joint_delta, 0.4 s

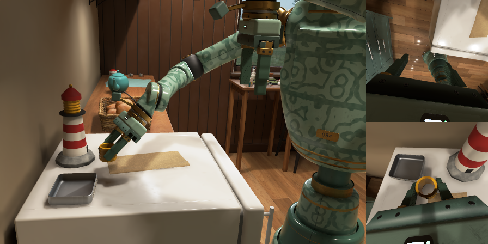R joints 34 58 -44 94 39 -64 77, 565 -446 70, 67 -25 -70, -33 -94 2, 47. L joints 98 -5 -73 67 137 -135 -101, 476 -64 311, -1 0 -100, -67 -74 1, 90. Torso joints 387. Base. Camera 1028 250 421, -71 -63 -30, -67 74 4

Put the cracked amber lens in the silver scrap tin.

R498503500498500507498495 L501494499495500500501500 B511523559
